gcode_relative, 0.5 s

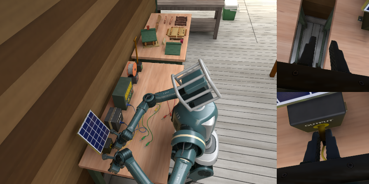R 548 159 52, 58 1 -81, 1 -100 0, 12. L 466 365 184, 53 1 -85, 0 -100 -1, 27. Base. Camera 76 820 1298, 24 -68 -69, -96 -25 -9

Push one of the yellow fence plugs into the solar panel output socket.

T1 G91 G1 X0.2 Y-0.4 Z-0.3 A0.0 B0.0 C0.0 S26.6
M100 (base) -0.3 -0.1 0.0
